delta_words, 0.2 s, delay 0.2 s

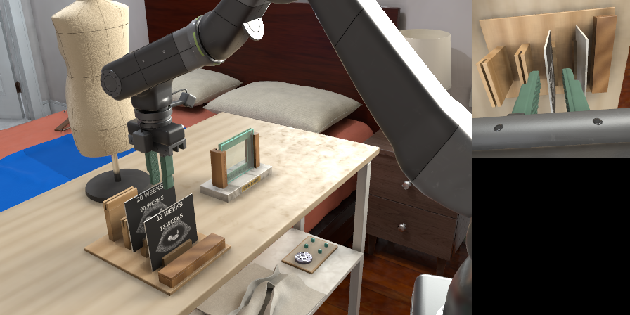R -167 443 874, 0 100 0, 79 0 -61, 26. Camera 1374, -2 42 91, 100 4 0

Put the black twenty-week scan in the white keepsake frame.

R right 1 down 3 near 1 tipaway 0 close 26
